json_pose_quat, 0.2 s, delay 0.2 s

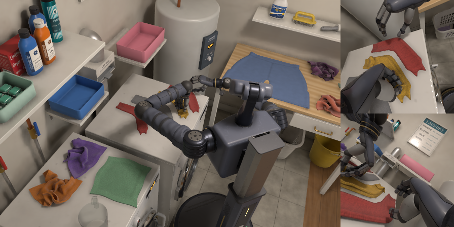R 653 -77 913, 35 61 -71, 36 61 71, 42, tips 15 18 124, 21 75 125, 4 75 125, -12 76 122, -28 78 109. L 513 46 885, -31 8 -95, -92 23 32, 0, tips 16 -42 122, 21 -57 124, 4 -57 124, -13 -54 122, -28 -55 109. Base. Camera -680 726 2224, 63 -31 -71, -39 -92 6
{"right": {"position": [0.653, -0.077, 0.913], "rotation": [0.098, 0.243, 0.892, 0.369], "gripper": 0.042, "thumb": [0.015, 0.018, 0.124], "index": [0.021, 0.075, 0.125], "middle": [0.004, 0.075, 0.125], "ring": [-0.012, 0.076, 0.122], "little": [-0.028, 0.078, 0.109]}, "left": {"position": [0.513, 0.046, 0.885], "rotation": [0.100, 0.608, -0.777, -0.128], "gripper": 0.000, "thumb": [0.016, -0.042, 0.122], "index": [0.021, -0.057, 0.124], "middle": [0.004, -0.057, 0.124], "ring": [-0.013, -0.054, 0.122], "little": [-0.028, -0.055, 0.109]}, "base": [0.000, 0.000, 0.000]}

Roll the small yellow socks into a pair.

{"right": {"index": [0.021, 0.074, 0.125], "ring": [-0.012, 0.075, 0.122], "little": [-0.028, 0.077, 0.109]}, "left": {"position": [0.515, 0.045, 0.888], "rotation": [0.131, 0.602, -0.769, -0.171], "thumb": [0.017, -0.049, 0.120], "index": [0.020, -0.052, 0.122], "middle": [0.004, -0.055, 0.124]}}
